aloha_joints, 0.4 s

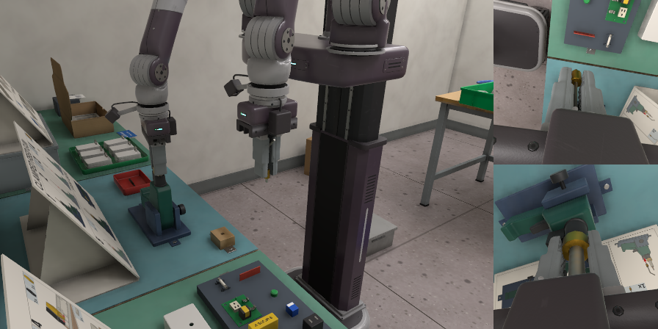R joints -25 57 25 68 0 30 -145, 480 4 181, 0 0 -100, 17 99 0, 27. L joints 19 25 35 102 1 18 69, 382 300 267, 0 -1 -100, 100 0 0, 11. Torso joints 874. Base. Camera 757 818 553, -50 -77 -40, -84 54 0
[0.336, 0.442, 0.616, 1.773, 0.022, 0.309, 1.213, 0.11, -0.432, 0.989, 0.436, 1.193, -0.005, 0.523, -2.533, 0.28, 0.874, 0.000, 0.000, 0.000]

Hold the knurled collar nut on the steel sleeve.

[0.336, 0.443, 0.615, 1.773, 0.021, 0.310, 1.213, 0.00, -0.431, 0.992, 0.434, 1.188, -0.005, 0.529, -2.412, 0.00, 0.874, 0.000, 0.000, 0.000]
